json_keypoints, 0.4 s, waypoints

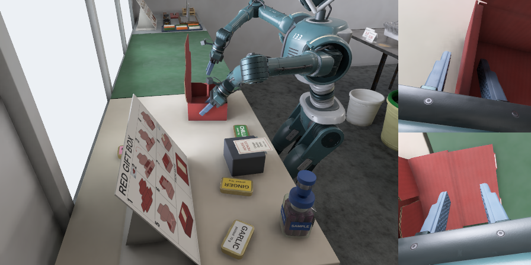R 497 -243 105, 38 2 -93, 7 -100 0, 45. L 510 122 55, 68 5 -73, 4 -100 -3, 40. Base. Camera 437 1251 678, 7 -83 -55, -100 -7 -2
{"right": {"points": [451.9, -245.6, 215.7, 494.8, -210.7, 104.4, 499.1, -275.3, 104.7]}, "left": {"points": [427.6, 115.3, 142.4, 511.0, 91.7, 54.2, 508.4, 151.4, 55.9]}, "base": [0.0, 0.0, 0.000]}

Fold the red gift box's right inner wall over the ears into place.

{"right": {"points": [461.6, -326.0, 173.6, 502.1, -286.5, 60.5, 506.2, -366.0, 62.3]}, "left": {"points": [436.4, 121.1, 154.5, 512.3, 95.6, 60.3, 509.0, 155.3, 60.5]}, "base": [0.0, 0.2, 0.000]}
